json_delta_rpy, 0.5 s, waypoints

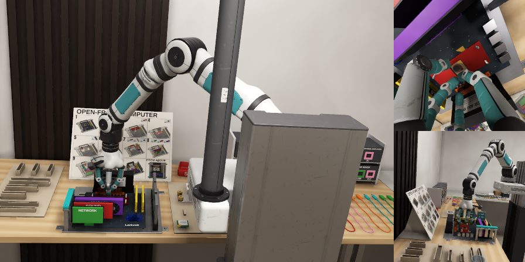R 462 459 71, 0 1 -100, 100 1 0, 67, tips 0 -39 147, 8 -3 147, 25 35 147, -25 35 147, -8 -2 147. Base. Camera -950 377 805, 93 -15 -33, -12 -99 9

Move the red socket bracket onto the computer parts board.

{"arm": {"position": {"x": -0.1, "y": -0.8, "z": -38.5}, "rotation": {"roll": -0.4, "pitch": -0.3, "yaw": 0.0}, "grip": 0.43, "thumb": {"thumb_x": 0.0, "thumb_y": -0.2, "thumb_z": 0.0}, "index": {"index_x": -0.1, "index_y": 0.0, "index_z": 0.2}, "middle": {"middle_x": 0.0, "middle_y": -0.1, "middle_z": 0.1}, "ring": {"ring_x": -0.1, "ring_y": -0.3, "ring_z": 0.2}, "little": {"little_x": 0.1, "little_y": 0.1, "little_z": 0.0}}, "base": {"forward": 0.2, "left": 0.1, "turn_left": 0.0}}
